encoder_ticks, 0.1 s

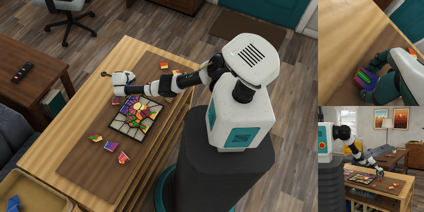R joints 33 19 32 -23 -74 107, 434 -535 29, -1 -2 -100, -35 -94 2, 42, tips 15 17 125, 24 74 126, 6 74 125, -10 41 66, -22 40 59. Torso joints 449. Base. Camera 299 522 1428, -3 -54 -84, -100 4 2
2418,2261,2410,1783,1209,3269,42,15,17,125,24,74,126,6,74,125,-10,41,66,-22,40,59,449,0,0,2048

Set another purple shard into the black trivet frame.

2418,2261,2410,1783,1209,3269,35,15,19,125,24,68,126,6,70,125,-10,41,66,-22,40,59,449,0,0,2048
